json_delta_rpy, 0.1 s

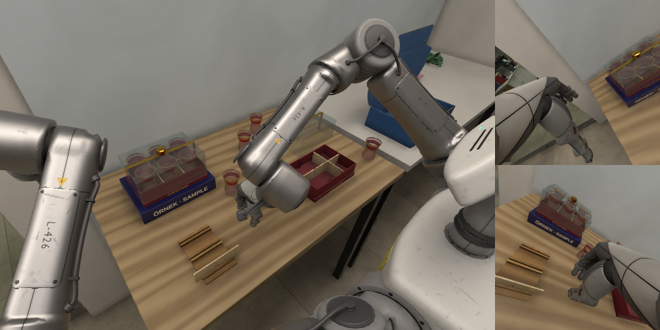R 430 136 130, 1 -1 -100, 96 -27 1, 26, tips 15 30 134, 26 71 135, 7 72 135, -11 43 71. L 622 462 275, 0 0 -100, -100 0 0, 104, tips 9 10 133, 25 -112 135, 6 -113 135, -11 -113 131. Base. Camera 99 445 700, 56 -50 -66, -66 -75 2

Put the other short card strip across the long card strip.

{"right": {"position": {"x": -0.9, "y": 20.9, "z": -3.9}, "rotation": {"roll": -0.3, "pitch": 0.0, "yaw": 3.5}}}
